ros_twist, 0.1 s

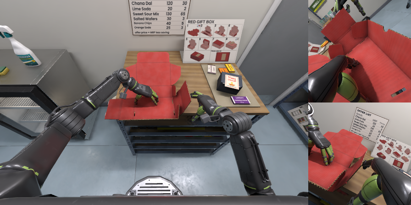R 450 -186 946, 32 34 -88, 93 5 36, 96, tips 15 -12 123, 24 108 123, 6 106 125, -10 40 66, -22 39 60. L 544 43 865, 2 -3 -100, 0 100 -3, 96, tips 15 13 122, 21 -104 125, 4 -106 125, -13 -107 121, -28 -104 102. Base. Head 0 52. Camera 94 -1 1437, 62 0 -78, -1 -100 0

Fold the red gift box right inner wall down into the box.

right_twist: {linear: {x: -0.014, y: 0.069, z: 0.003}, angular: {x: 0.15, y: -0.19, z: -0.57}}
right_gripper: {position: 0.096}
right_thumb: {thumb_x: 0.000, thumb_y: 0.000, thumb_z: 0.000}
right_index: {index_x: 0.000, index_y: 0.000, index_z: 0.000}
right_middle: {middle_x: 0.000, middle_y: 0.000, middle_z: 0.000}
right_ring: {ring_x: 0.000, ring_y: 0.000, ring_z: 0.000}
right_little: {little_x: 0.000, little_y: 0.000, little_z: 0.000}
left_twist: {linear: {x: 0.002, y: 0.004, z: -0.002}, angular: {x: 0.00, y: 0.00, z: 0.00}}
left_gripper: {position: 0.088}
left_thumb: {thumb_x: 0.000, thumb_y: 0.000, thumb_z: 0.000}
left_index: {index_x: 0.000, index_y: 0.000, index_z: 0.000}
left_middle: {middle_x: 0.000, middle_y: 0.000, middle_z: 0.000}
left_ring: {ring_x: 0.000, ring_y: 0.000, ring_z: 0.000}
left_little: {little_x: 0.000, little_y: 0.000, little_z: 0.000}
cmd_vel: {linear: {x: 0.000, y: 0.000}, angular: {z: 0.00}}
head: {pan: 0.00, tilt: 0.00}
